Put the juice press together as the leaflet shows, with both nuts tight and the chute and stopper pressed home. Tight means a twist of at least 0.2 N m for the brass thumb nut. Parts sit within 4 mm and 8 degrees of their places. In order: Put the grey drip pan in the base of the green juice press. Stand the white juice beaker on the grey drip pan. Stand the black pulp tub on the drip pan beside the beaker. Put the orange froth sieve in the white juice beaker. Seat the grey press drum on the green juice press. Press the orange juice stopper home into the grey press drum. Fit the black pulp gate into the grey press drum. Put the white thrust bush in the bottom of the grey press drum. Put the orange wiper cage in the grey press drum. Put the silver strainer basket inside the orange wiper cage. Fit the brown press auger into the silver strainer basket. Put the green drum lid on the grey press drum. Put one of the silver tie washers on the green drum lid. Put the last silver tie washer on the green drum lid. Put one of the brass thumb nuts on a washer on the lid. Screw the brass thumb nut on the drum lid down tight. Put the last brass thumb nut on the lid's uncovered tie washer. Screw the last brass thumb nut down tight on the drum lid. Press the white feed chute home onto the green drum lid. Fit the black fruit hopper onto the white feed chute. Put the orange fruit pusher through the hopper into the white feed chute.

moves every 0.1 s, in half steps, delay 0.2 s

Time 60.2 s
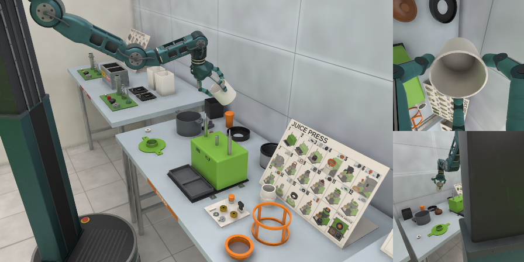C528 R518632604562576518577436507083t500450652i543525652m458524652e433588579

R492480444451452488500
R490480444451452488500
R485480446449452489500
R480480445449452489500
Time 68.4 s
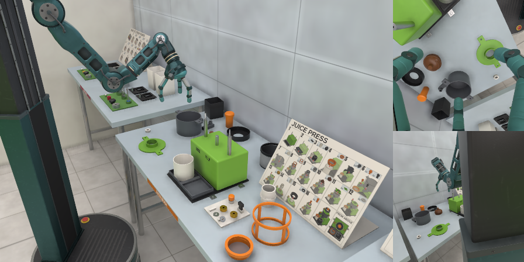C528 R471636599500600500421500561120t500432653i559534652m441534653e406612583

hold
R501500499
hold
hold
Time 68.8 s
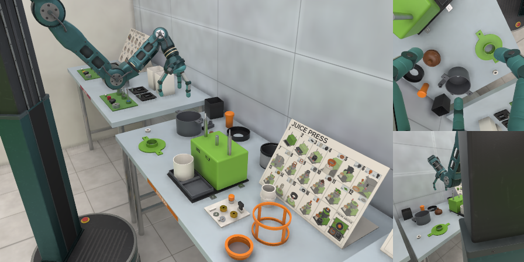C528 R470634601500600500421500561120t500432653i559534652m441534653e407611585

hold
B504500500
B514500500
B528500501
B542500501
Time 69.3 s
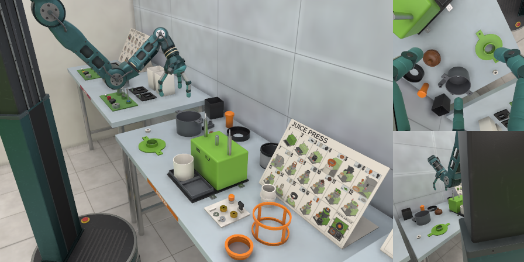C528 R471634601501600500421501561120t500432653i559534652m441534653e410611585

B553500501
B558500501
B558500502
B554500502
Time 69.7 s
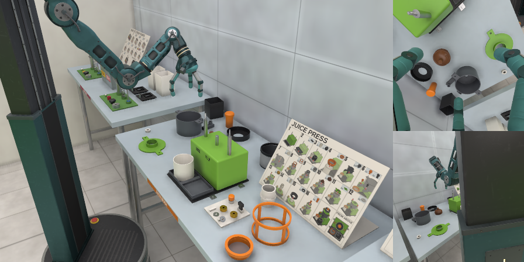C528 R491634599501600500421501561120t500432653i559534652m441534653e431611583

B546500501
B534500501
B519500501
B507500503
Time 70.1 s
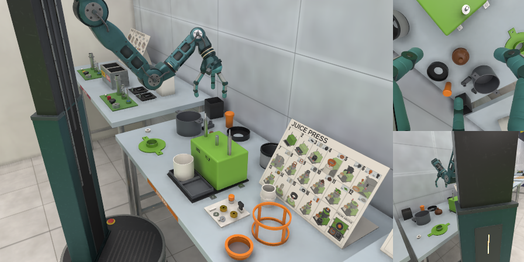C528 R513635598500600500421500561120t500432653i559534652m441534653e451611582

R490496501 B505500510
B512500523
R500500503 B520501537
B526501550
